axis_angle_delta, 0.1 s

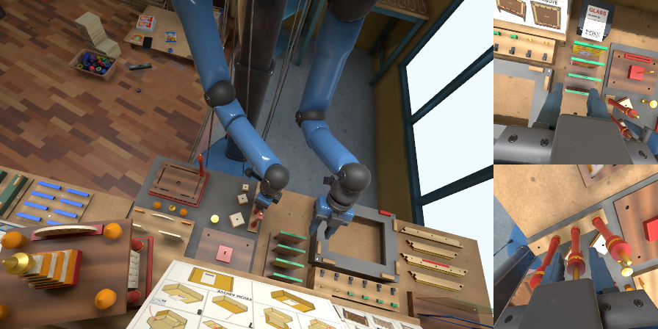R 442 165 955, 0 0 -100, 96 -27 0, 39. L 540 338 1092, 42 0 -91, 0 -100 0, 39. Base. Camera 764 65 1822, -47 1 -89, -22 97 13

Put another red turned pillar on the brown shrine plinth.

right position: -0.1 0.0 0.0; rotation: -0.04 0.06 1.00 0.5; gripper: 0.0
left position: 0.0 0.0 0.0
base: 0.0 0.0 0.0
